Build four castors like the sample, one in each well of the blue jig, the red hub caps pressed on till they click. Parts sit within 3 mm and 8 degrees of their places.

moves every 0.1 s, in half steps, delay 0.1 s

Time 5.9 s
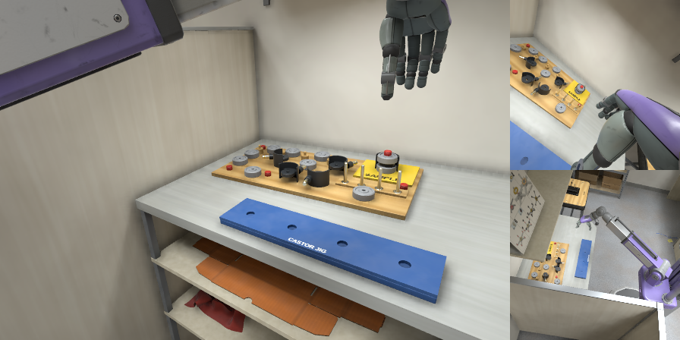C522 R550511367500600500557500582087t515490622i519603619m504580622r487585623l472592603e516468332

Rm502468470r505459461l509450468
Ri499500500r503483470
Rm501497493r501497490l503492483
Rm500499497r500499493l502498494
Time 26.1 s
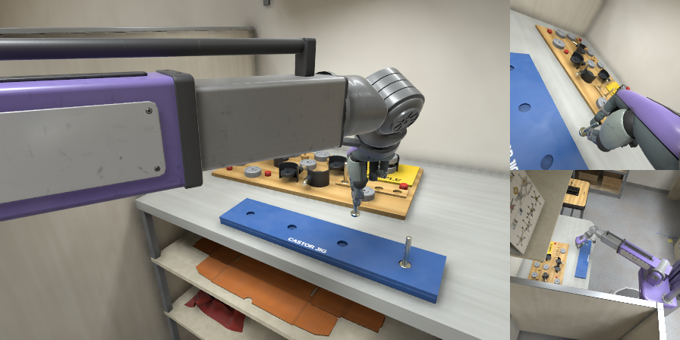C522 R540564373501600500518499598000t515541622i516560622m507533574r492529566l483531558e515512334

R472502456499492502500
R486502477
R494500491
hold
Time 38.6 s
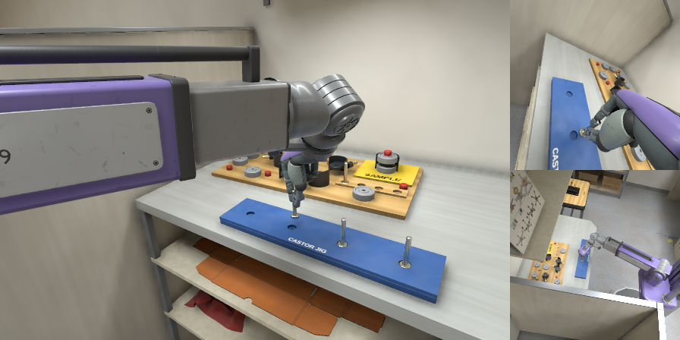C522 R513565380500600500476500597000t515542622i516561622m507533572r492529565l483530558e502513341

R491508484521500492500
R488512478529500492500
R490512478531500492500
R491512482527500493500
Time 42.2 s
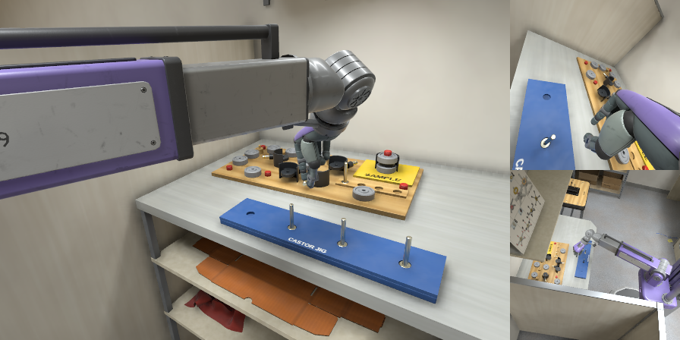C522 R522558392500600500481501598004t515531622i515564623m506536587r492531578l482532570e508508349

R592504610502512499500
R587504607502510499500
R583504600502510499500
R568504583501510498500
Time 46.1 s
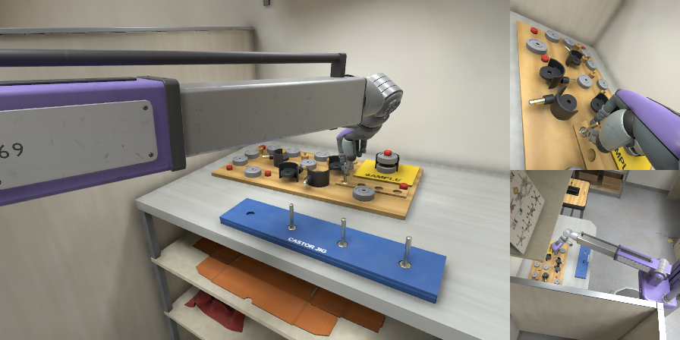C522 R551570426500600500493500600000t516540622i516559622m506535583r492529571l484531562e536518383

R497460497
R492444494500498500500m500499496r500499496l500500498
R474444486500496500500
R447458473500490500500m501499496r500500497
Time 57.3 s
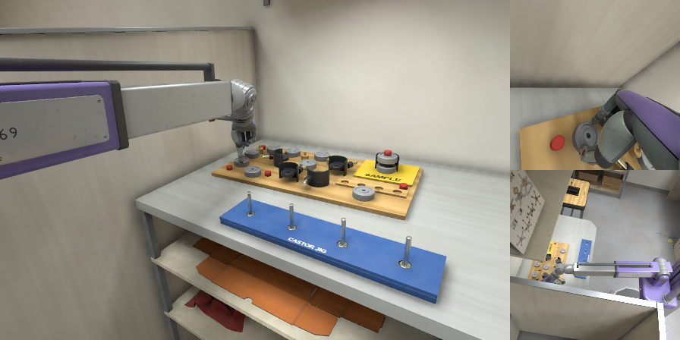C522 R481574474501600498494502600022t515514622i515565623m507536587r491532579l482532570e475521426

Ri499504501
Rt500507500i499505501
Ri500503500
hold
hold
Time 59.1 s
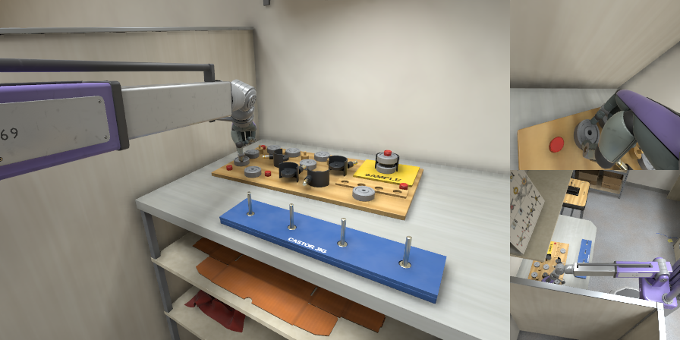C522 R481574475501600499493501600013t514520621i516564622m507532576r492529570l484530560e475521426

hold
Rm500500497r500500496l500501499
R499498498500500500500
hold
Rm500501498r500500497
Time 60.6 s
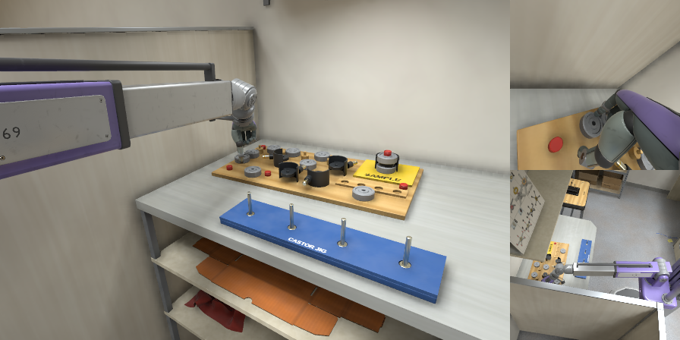C522 R481574475501600499493501600038t515509622i515589622m507535581r492530575l482532569e475521426

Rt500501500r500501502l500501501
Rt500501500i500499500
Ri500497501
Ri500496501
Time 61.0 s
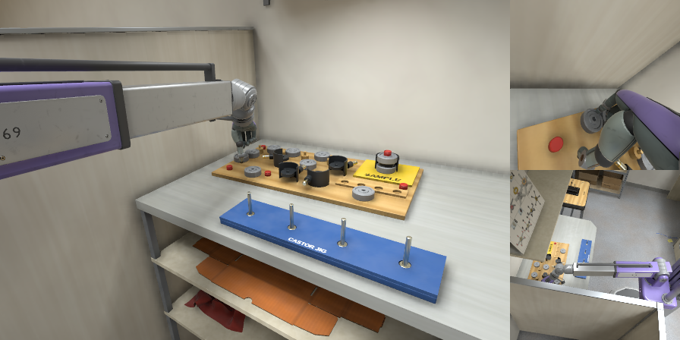C522 R481574475501600499493501600040t515509622i515593621m506536586r492531578l481532570e475521426

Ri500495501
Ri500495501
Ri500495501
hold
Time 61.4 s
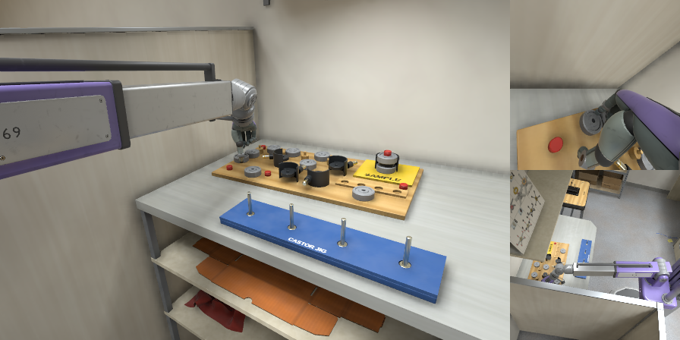C522 R481574475501600499493501600038t515509622i515588622m506536586r492531578l481533570e475521426

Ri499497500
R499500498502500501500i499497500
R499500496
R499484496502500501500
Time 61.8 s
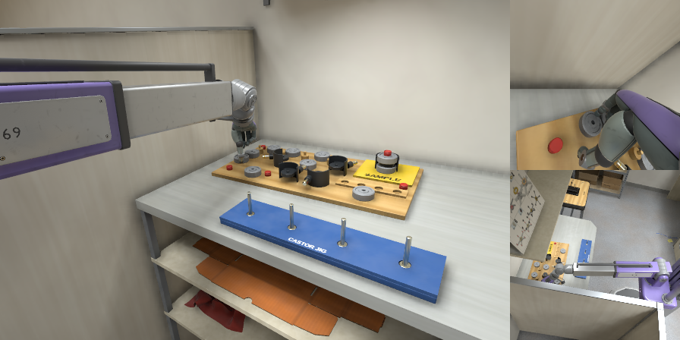C522 R481574475500600500493500600036t515510622i514585622m506536586r492531578l481533570e475521425

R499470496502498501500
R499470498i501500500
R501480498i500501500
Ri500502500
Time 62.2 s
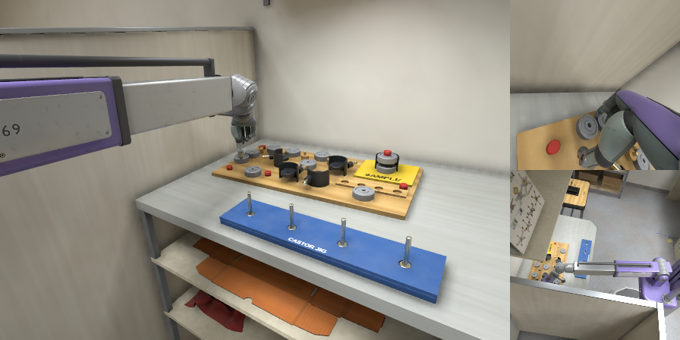C522 R481570475499600501492499600036t515510622i515585623m506536586r492531578l481533570e475518425

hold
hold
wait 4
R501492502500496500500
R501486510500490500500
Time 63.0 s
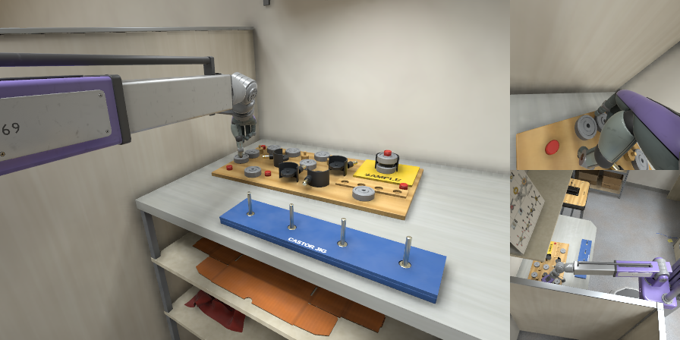C522 R481569475499600501492499600037t515510622i515587623m506536586r492531578l481533570e476517425

R503482518500482500500
R505482519499476498500
R504488515499480498500
R502494508500488500500
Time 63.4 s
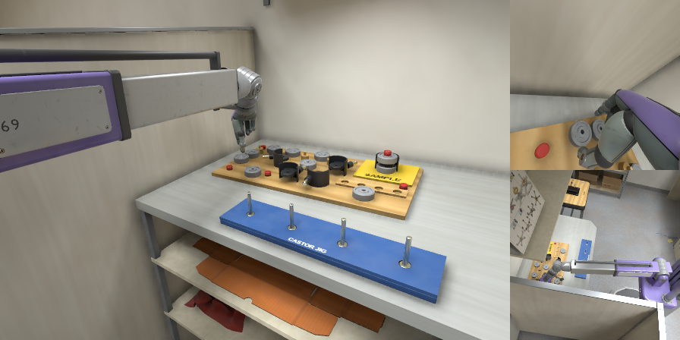C522 R482566479500600500478500598037t515510622i515587623m506536586r492531578l481533570e479515431

hold
hold
hold
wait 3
R499502498
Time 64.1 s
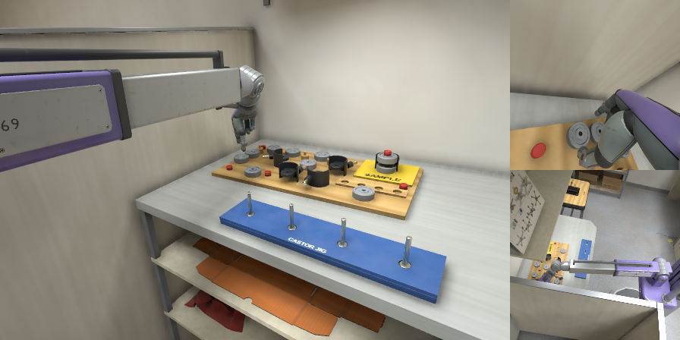C522 R482566480500600500476500597037t515510622i515587623m506536586r492531578l481533570e480515431

R499508498
R501520498
R501532498
R501540498
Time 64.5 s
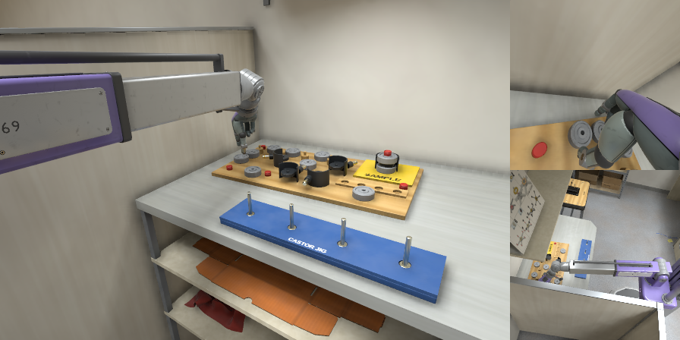C522 R482571480500600500476500597037t515510622i515587623m506536586r492531578l481533570e480518431

R499538498500500500500t500502500i500499500
R499528498t500505500i500495500
R499516498
R501504498t500503500i500494500
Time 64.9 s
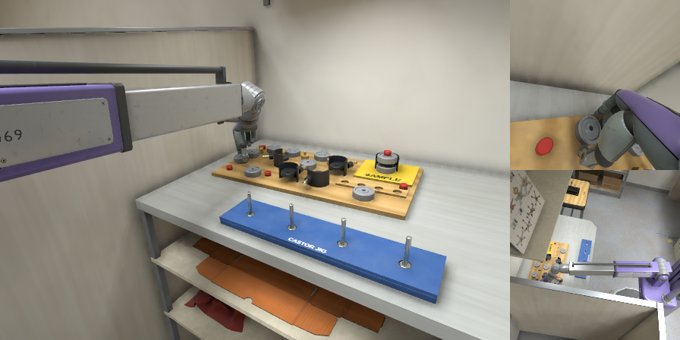C522 R482577480500600500476500597031t515513622i515583623m506536586r492531578l481533570e480524431

Ri500493500
Ri500493500
Rt500501500i500494500
Rt500503500i500495500
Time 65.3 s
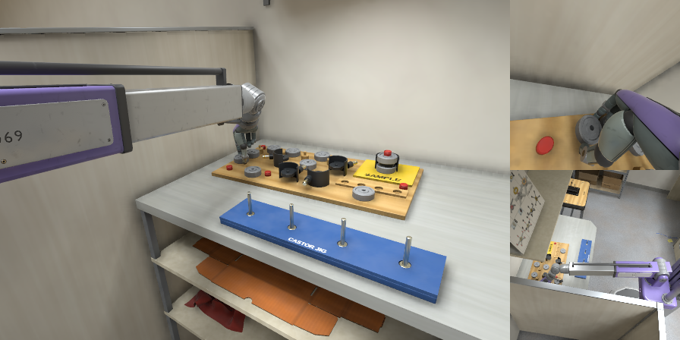C522 R482577480500600500476500597027t515514622i515576623m506536586r492531578l481533570e480524431

Rt500501500i500499500
Rt501508499i501492500m500499498r500499498l501499499
Rt502517497i502484498m500498496r500499496l502499496
Rt502521495i502478496
Ri502480496m501498496r500499496l502499496
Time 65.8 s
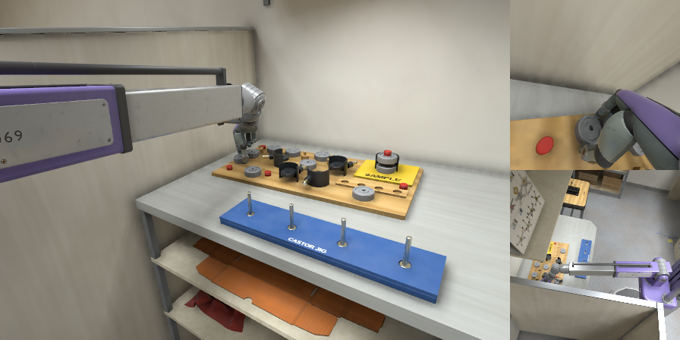C522 R482577480500600500476500597024t515516622i516574623m506535584r492531576l482532568e480524431

Rt502523495i502478496m501498496r500499496l502499496
R499488498m500498496r500499496
R501474496m500499496r500499496l501499496
R504448482m500499496r500499496l501499496
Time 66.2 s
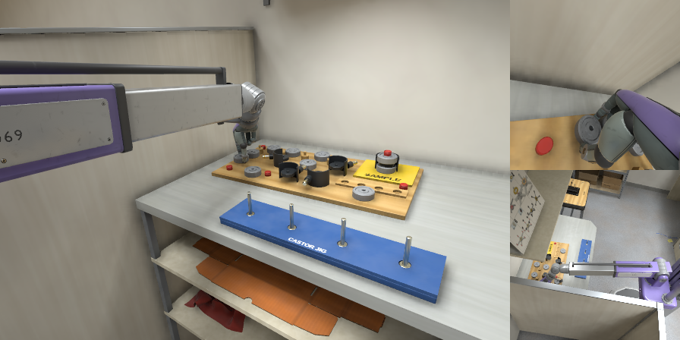C522 R482575480500600500476500597022t515516622i515573623m507533579r492529572l484530563e480522431

R508420459t502523494m500499496r500499496
R511408425m500499496r500499496l500500498
R514420391m500499496r500499496l500501499
R517448369
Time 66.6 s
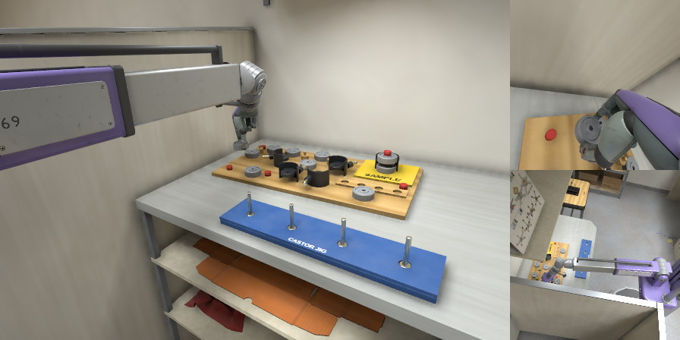C522 R484559466500600501476499597021t515516622i515573623m507532574r492528568l484530559e481509418

R519474362t501522495m500500497r500500497l500501499
R521490360
R521496360
R520500358m500501498r500501497l500500499
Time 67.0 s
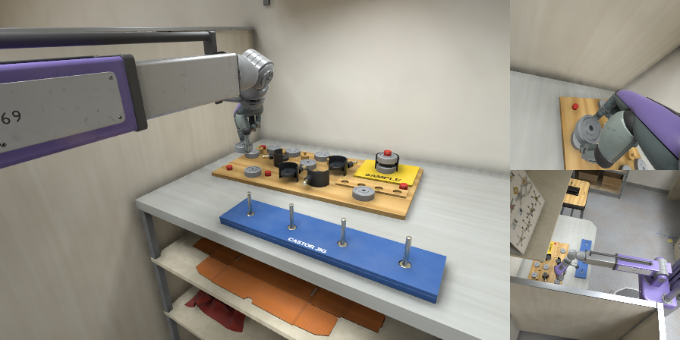C522 R488556439500600501476499597021t515516622i515573623m507532571r492528566l483531557e483506392

R521500360
R520500364
R518500373
R514500391
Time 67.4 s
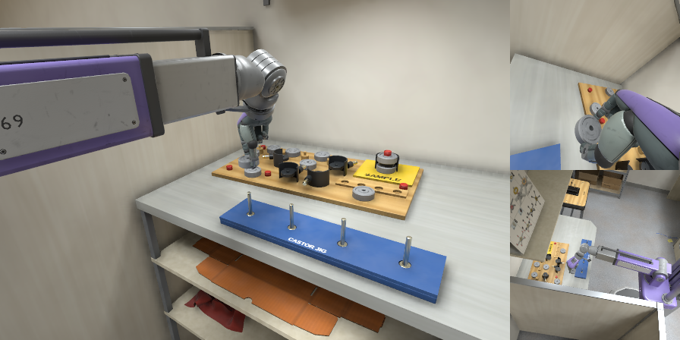C522 R491556412500600501476499597022t515516622i515573623m507533570r492529564l483531556e484506367

R513500416
R508500444
R506500469
R502500485
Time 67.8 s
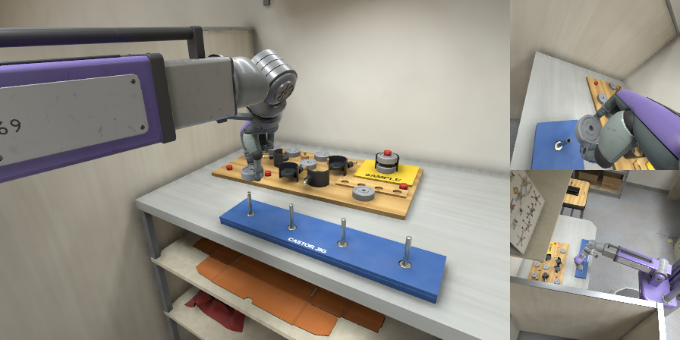C522 R493556399500600501476499597022t515516622i515573623m507533570r492529564l483531556e484506356

hold
R499498498
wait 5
R500500500
hold
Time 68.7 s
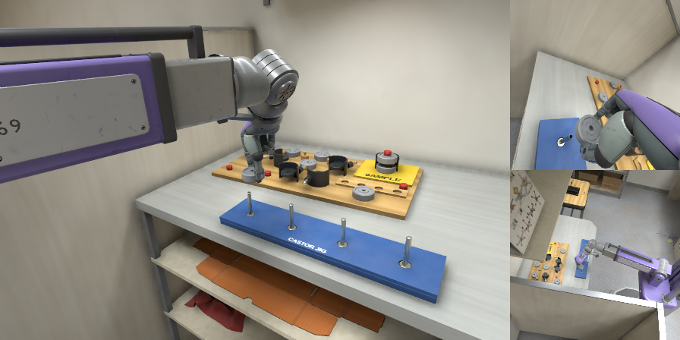C522 R493556399500600500476500597022t515516622i515573623m507533570r492529564l483531556e485506356

hold
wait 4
R495506491
R490512484
R486518479
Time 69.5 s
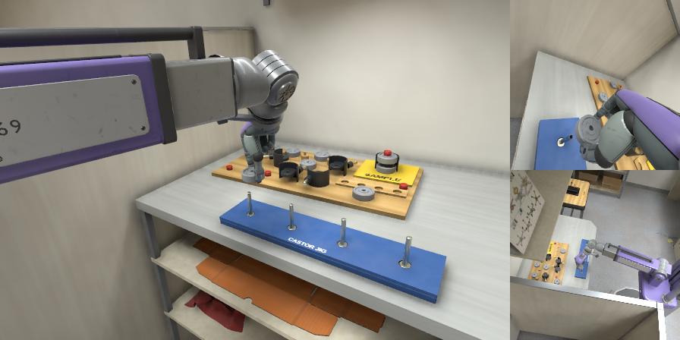C522 R493558398500600500476500597022t515516622i515573623m507533570r492529564l483531556e484507355

R488518478
R491514484
R495510491
R499508496
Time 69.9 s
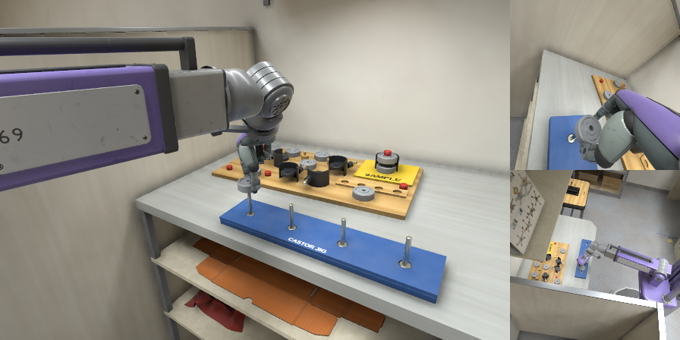C522 R490561395500600500476500597022t515516622i515573623m507533570r492529564l483531556e482510352

R499506498
R499506498
R499506498
hold
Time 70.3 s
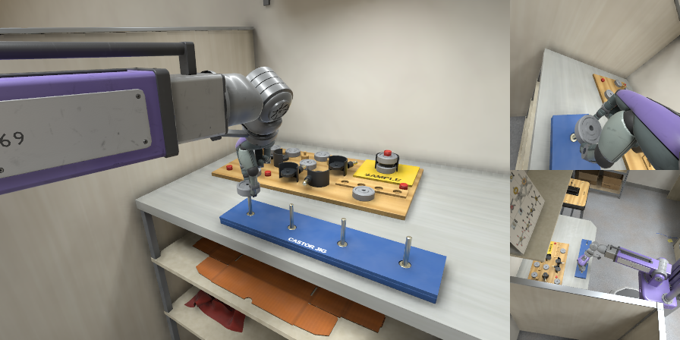C522 R490563394500600500476500597022t515516622i515573623m507533570r492529564l483531556e482511352

hold
hold
R499502498
R499506498
R499516498
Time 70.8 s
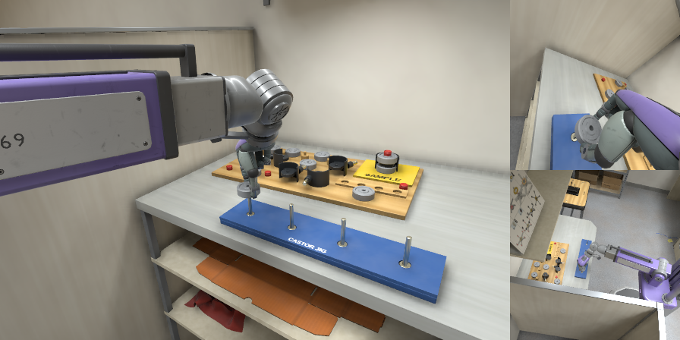C522 R490563394500600500476500597022t515516622i515573623m507533570r492529564l483531556e482512352

R499526498
R500536500
R500538500
R499538498
